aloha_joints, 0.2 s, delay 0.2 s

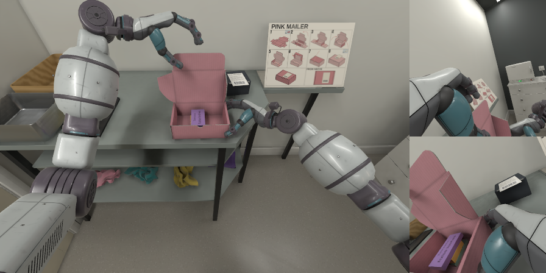R joints 62 39 -36 95 82 -37 36, 807 -79 34, -3 89 -46, 100 4 2, 119, tips 21 -25 145, 30 140 146, 6 136 153. L joints 80 16 -10 87 83 -78 -19, 839 54 290, 2 -67 -74, -53 62 -58, 75, tips 21 -10 153, 30 -105 155, 6 -106 155. Torso joints 395. Base. Head 0 46. Camera 230 0 526, 70 0 -72, 0 -100 0
[1.392, 0.284, -0.174, 1.520, 1.443, -1.363, -0.325, 0.63, 0.021, -0.010, 0.153, 0.030, -0.105, 0.155, 0.006, -0.106, 0.155, 1.086, 0.676, -0.629, 1.654, 1.438, -0.639, 0.633, 1.00, 0.021, -0.025, 0.145, 0.030, 0.140, 0.146, 0.006, 0.136, 0.153, 0.395, 0.000, 0.000, 0.000, -0.001, 0.799]

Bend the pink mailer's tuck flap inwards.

[1.376, 0.248, -0.183, 1.408, 1.434, -1.309, -0.440, 0.63, 0.021, -0.010, 0.153, 0.030, -0.106, 0.155, 0.006, -0.106, 0.155, 1.089, 0.677, -0.631, 1.654, 1.438, -0.643, 0.636, 1.00, 0.019, -0.016, 0.147, 0.031, 0.127, 0.151, 0.005, 0.121, 0.155, 0.394, 0.000, 0.000, 0.000, 0.001, 0.797]
